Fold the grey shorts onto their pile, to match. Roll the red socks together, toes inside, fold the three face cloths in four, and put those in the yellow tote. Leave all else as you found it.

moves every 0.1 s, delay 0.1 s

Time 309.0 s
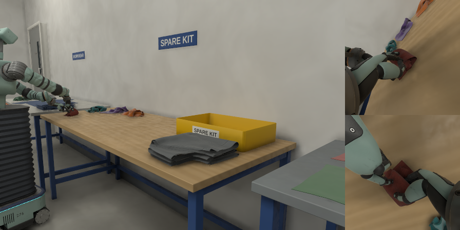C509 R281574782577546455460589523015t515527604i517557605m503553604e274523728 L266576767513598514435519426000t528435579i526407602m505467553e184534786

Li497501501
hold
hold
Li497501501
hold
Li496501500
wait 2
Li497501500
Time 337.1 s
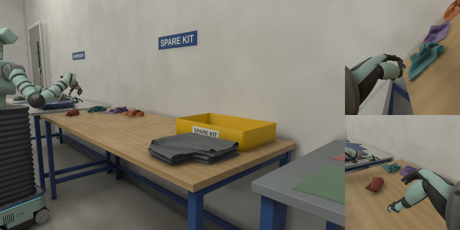C509 R309532726452579537552491585070t512498605i518581605m504581605e287535633 L270565838544586526426551456000t528435579i524408602m505467553e163517809

R500499497500504502500 L507501507
hold
R498498500
hold
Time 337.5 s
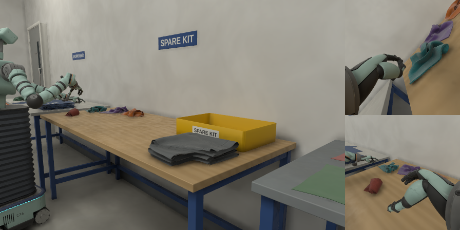C509 R310532724451577541558493581070t512498605i518581605m504581605e285535631 L275566842546585526426553458000t528435579i524408602m505467553e169517807

hold
Lt499505507m500500504
Lt497525521i497501501m500499520
Lt493548526i495503502m499478544
Lt487565518i495503502m499450546
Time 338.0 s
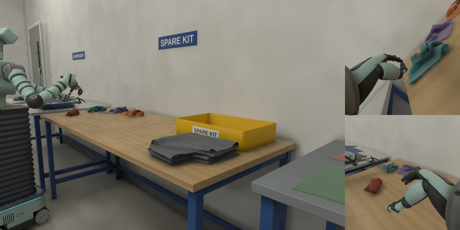C509 R310532724451577541558493581070t512498605i518581605m504581605e285535631 L275566842546585526426553458000t527447592i522408602m505468566e169518807

Lt489553506
Lt491531498
Lt496515496m500485500
Lm500490499
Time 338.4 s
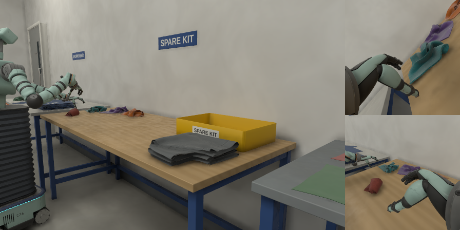C509 R310532724451577541558493581070t512498605i518581605m504581605e285535631 L275566842546585526426553457075t515504605i518411604m504421606e169518807

Lt499504499
Lm500496500
hold
hold
hold
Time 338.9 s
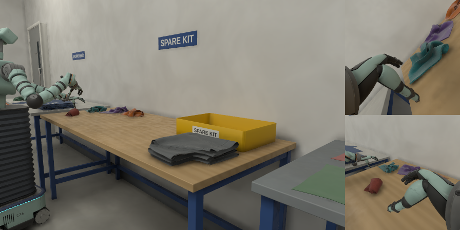C509 R310532724451577541558493581070t512498605i518581605m504581605e285535631 L275566842546585526426553457081t513510603i518411604m504410605e169518807

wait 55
L495498501501499500500 B501500498
L490498502 B503499494
L485499503500498500500 B504499491
L481500504499497500500 B506499487
L477499504500497500500 B508498484
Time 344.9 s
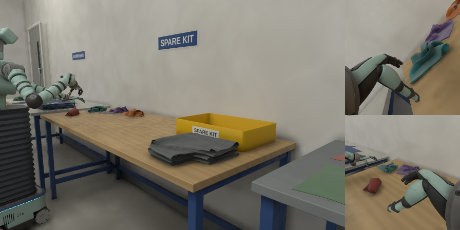C509 R311532723451577542559493581070t512498605i518581605m504581605e285535630 L274566842545585527426553458081t513510603i518411604m504410605e168518808

L473499506500496500500 B509498482
L471498506500496499500 B509498480
L470498506500496499500e474500506 B510497479
L469499506500496500500 B510497479
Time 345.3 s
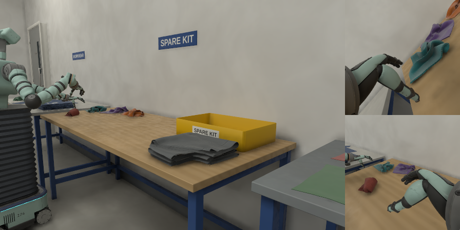C509 R315532719453577544563493578070t512498605i518581605m504581605e285535627 L274566842545585527427553457081t513510603i518411604m504410605e166520814

L470500506500496500500 B510498479
L471499506500496500500 B509498480
L473498505500496500500 B509498482
L477498504500497500500 B508498484
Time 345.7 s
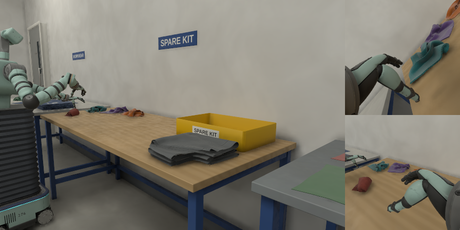C509 R321532713457577547568493573070t512498605i518581605m504581605e284535623 L274566842546585527427553457081t513510603i518411604m504410605e166520820

L482499504500498500500 B506498487
L486499503500498500500 B504499490
L490499501 B503499494
hold
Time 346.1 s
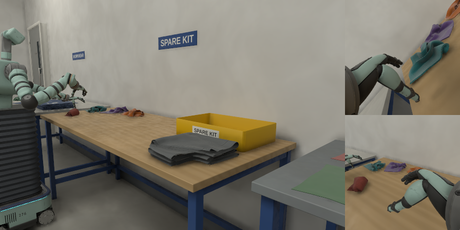C509 R324532709459577549571493570070t512498605i518581605m504581605e283535621 L275566842546585527427553457081t513510603i518411604m504410605e166520823

hold
hold
hold
hold
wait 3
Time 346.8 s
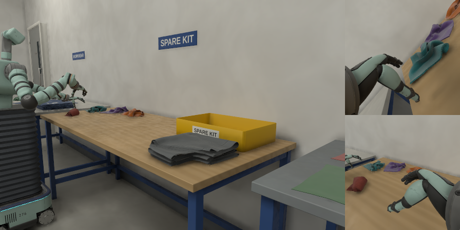C509 R324532708459577549571493570070t512498605i518581605m504581605e283535621 L275566842546585527427553458081t513510603i518411604m504410605e166520824

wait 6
Lt500497501i499501501m500501500
L499499502500501499500t500490501i499510501m500506500
L499499504t500485501i500515501m500512500
L499499506501502498500t500487500i500511500m500512500
L500499507502503497500t500489500i500510500m500512500
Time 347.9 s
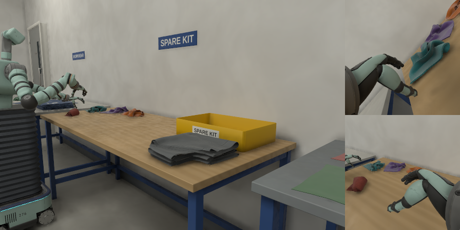C509 R324532708459577549571493570070t512498605i518581605m504581605e283535621 L275566843547584526427554459065t513499605i518423606m504419605e166520824

L500500507501503497500t500489500i500512500m500512500
L500501507501503497500t500489500i500512500m500512500
L501501507502504497500t500495500i500504500m500511500
L501501506502504497500t500497500i500504500m500505500
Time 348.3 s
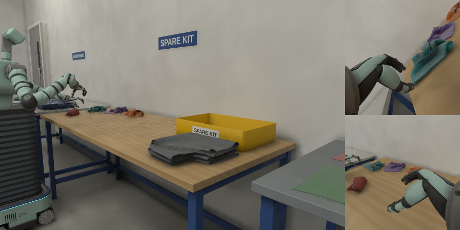C509 R324532708459577549571493570070t512498605i518581605m504581605e283535621 L276567847552581526427558464039t513486605i518436605m504433605e165522823

L501502506501503497500t500501500i500501500m499500500
L501502505501503497500t500496499i500505499m500500499
L501502504501503497500t500499500i500501500m500502500
L501502503501503497500t500498500i500502500m500502500
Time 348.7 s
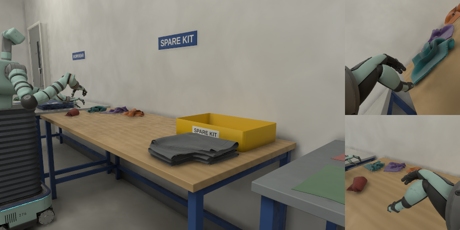C509 R324532708459577549571493570070t512498605i518581605m504581605e283535621 L277568849557579524428562469034t513484604i518439605m503436605e165526821

L502503503502503496500t500494499i500504499m500503500
L502504503502502496500t500498500i500501500m500501500
L502505501502501496500t500501500i500498500
L502507500502500496500
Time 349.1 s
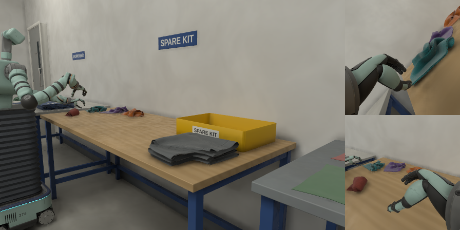C509 R324532708459577549571493570070t512498605i518581605m504581605e283535621 L278570851561576524429565472028t513481604i518441605m504439605e166533816

L503508500502500495500t500502500
L502508501502499495500
L501507501501499496500
L502505501
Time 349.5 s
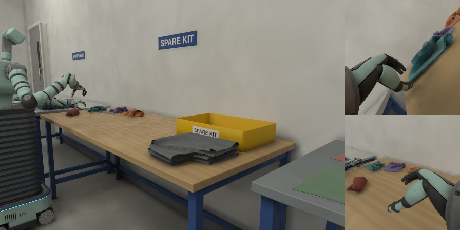C509 R324532708459577549571493570070t512498605i518581605m504581605e283535621 L280574851566571526434571474032t513483604i518438605m504439605e170544806

L503503501
hold
L501499500
hold
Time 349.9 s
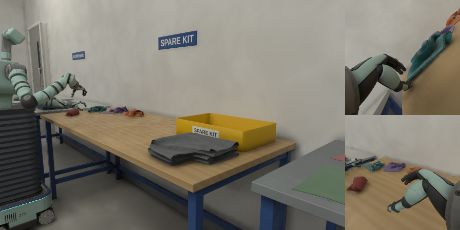C509 R324532708459577549571493570070t512498605i518581605m504581605e283535621 L281576852567570526435572474031t513482604i518438605m504439605e173547802

Lt500502501
hold
L500499500t500503501
L501499500500500501500
L503499500499500502500
L507499499498500504500t500504500
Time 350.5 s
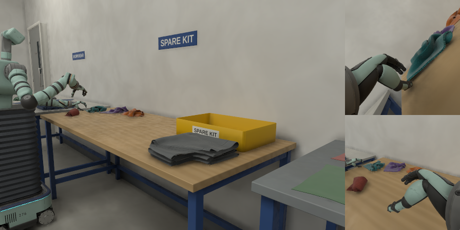C509 R324532708459577549571493570070t512498605i518581605m504581605e283535621 L281576852566570526435571474030t513481604i518438605m504439605e173546803

L507500501498500506500
L505500502498500505500t500505500
L505500503499500504500t500506501
L506499503
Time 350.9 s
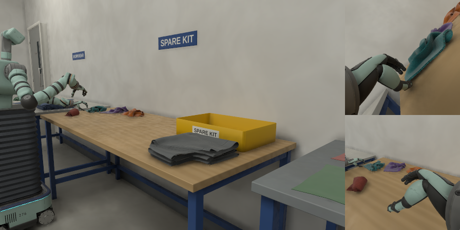C509 R324532708459577549571493570070t512498605i518581605m504581605e283535621 L284576852561575524430566472030t513481604i518438605m504439605e175539810

L506500503499500501500t500506501
L507500502t499506501
L507500502
L507501503500500501500
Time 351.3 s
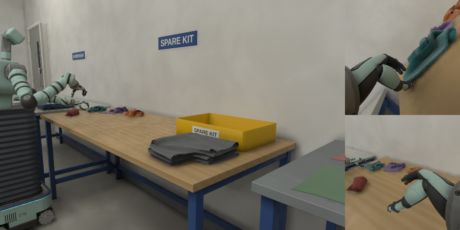C509 R324532708459577549571493570070t512498605i518581605m504581605e283535621 L287576853559577523428564472031t513482604i518438605m504439605e179536811

L506501503t499507501
L505500502
L503501502
L502501501
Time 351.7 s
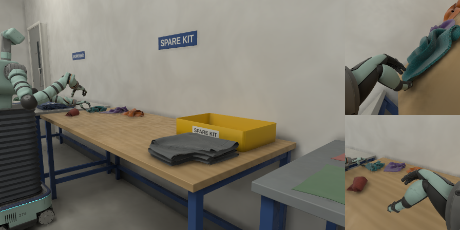C509 R324532708459577549571493570070t512498605i518581605m504581605e283535621 L289576854559578523428563472031t513482605i518438605m504439605e183535811

hold
hold
Lt499507500
Lt500501500i500502500m500503500
L500501499500500501500t500496500i500504500m500505500
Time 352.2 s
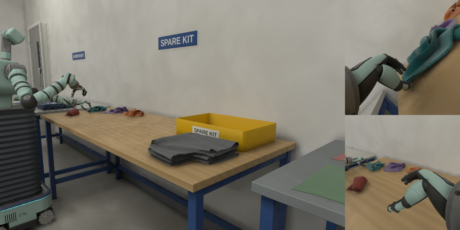C509 R324532708459577549571493570070t512498605i518581605m504581605e283535621 L290576854558578523428563472031t513482604i518438605m504439605e184535811

L500501499499500502500i500504500
L501500498498500503500t500497500i500504500m500505500
L499500498498500505500t500497500i500504500m500505500
L498499498498500506500t500497500i500504500m500505500
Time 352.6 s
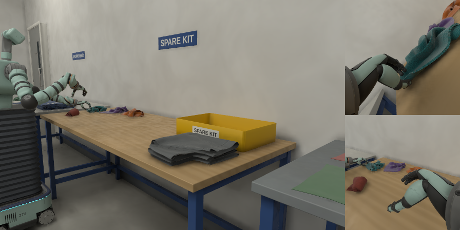C509 R324532708459577549571493570070t512498605i518581605m504581605e283535621 L291577854555581521425559470020t512476604i518443605m504445605e184532813

L498499499498500506500i500504500m500505500e508475512
L498500500497500506500t500498500i500504500m500505500
L497500500497500506500t500498500i500504500m500505500
L498500499498500506500t500498501i500504500m500505500
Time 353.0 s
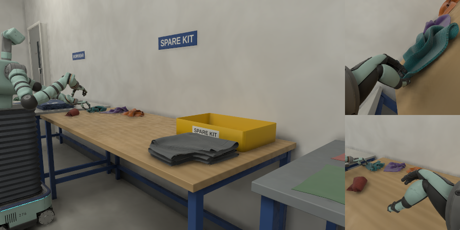C509 R324532708459577549571493570070t512498605i518581605m504581605e283535621 L290578854548586518420551468010t513472604i518448605m504451605e187522818

L497499500498500506500t500498501i500505500m500505500
L497499500498500505500t500498501i500505500m500505500
L498499500498500504500t500497500i500505500m500505500
Lt500496500i500505500m500506500
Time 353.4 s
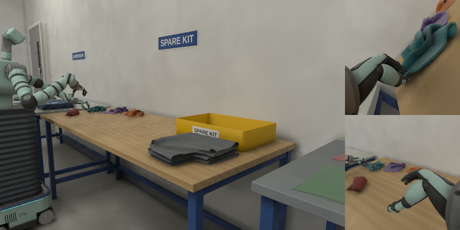C509 R324532708459577549571493570070t512498605i518581605m504581605e283535621 L289578853541590516416544467001t513468604i518453605m504456606e190514821

Lt500495500i500505500m500506499
Lt500498500i500506499
Lt500500499i500507498m500503498
Lt501487495i499510496m501507496
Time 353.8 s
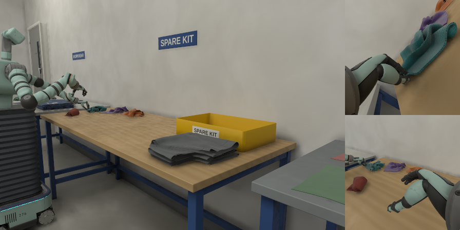C509 R324532708459577549571493570070t512498605i518581605m504581605e283535621 L289578853540590515416543466000t513468605i518456606m503458607e191512821

Lt502476490i498515493m501511494
Lt504467484i497520490m501513493
hold
hold
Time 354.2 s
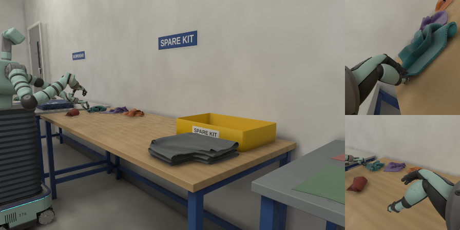C509 R324532708459577549571493570070t512498605i518581605m504581605e283535621 L289578854540591515416542466000t513467605i518458605m505458606e191512821

hold
Li497519490
hold
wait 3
L499497499500500501500
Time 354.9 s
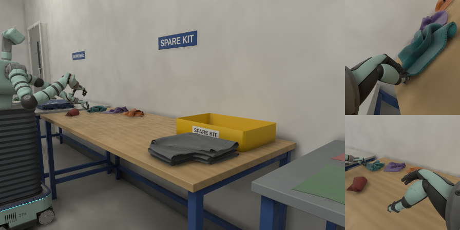C509 R324532708459577549571493570070t512498605i518581605m504581605e283535621 L289578853540591515416543467000t513466604i518458605m504459606e191512821

L499494498
L499490498500500501500
L499487497499500502500
L499485496499500502500
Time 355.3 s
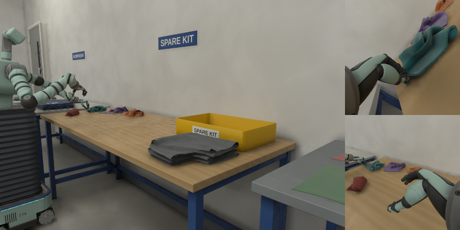C509 R324532708459577549571493570070t512498605i518581605m504581605e283535621 L289576853538591515415541467000t513465604i518459605m504459607e191509822

L500483497499500502500
L501482497499500503500
L502481497499499503500
L502479496498499503500
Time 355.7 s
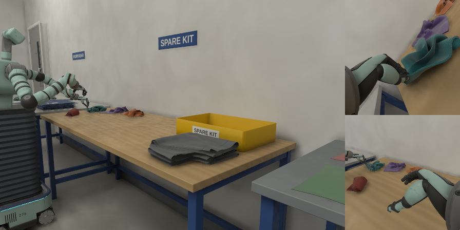C509 R324532708459577549571493570070t512498605i518581605m504581605e283535621 L289570851535593514414538466000t513465604i518459605m504459607e193499824

L503478496498499503500
L503477496499498503500
L504475495499498503500e517466491
L504473495499498503500
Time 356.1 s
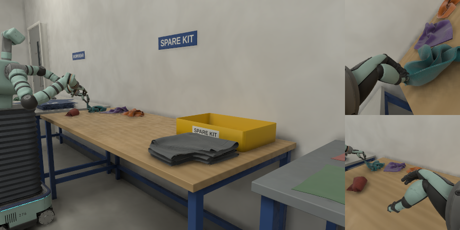C509 R324532708459577549571493570070t512498605i518581605m504581605e283535621 L291560850531594513413533463000t513465604i518459605m504459607e197487823

L505472494499498503500
L505471494498498504500
L506470494498498504500
L505474496
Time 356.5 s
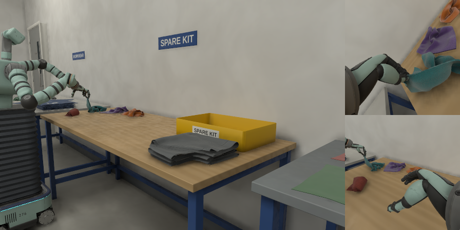C509 R324532708459577549571493570070t512498605i518581605m504581605e283535621 L294548847526596511413528460000t513465604i518459605m504459607e204472818

L503480497500499502500
L500489498
hold
hold
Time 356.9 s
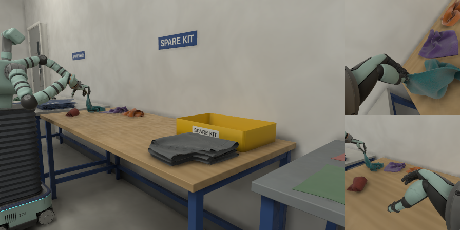C509 R324532708459577549571493570070t512498605i518581605m504581605e283535621 L295542846524597511413526459000t513465604i518459605m504459607e208463812

hold
hold
hold
L498499499
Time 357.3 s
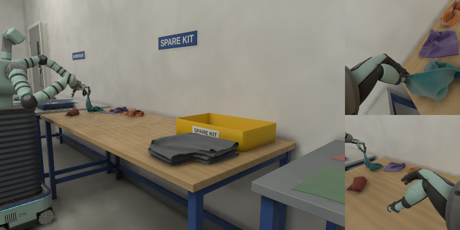C509 R324532708459577549571493570070t512498605i518581605m504581605e283535621 L295542846523597511413526459000t513465604i518459605m504459607e208462812

hold
hold
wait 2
Le499506504
Le495508507
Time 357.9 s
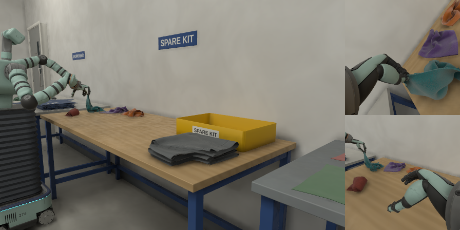C509 R324532708459577549571493570070t512498605i518581605m504581605e283535621 L295542846523597511413526459000t513465604i518459605m504459607e208463812

Le493510509
L499498500e489513511
Le489518513
L498499499e486519513
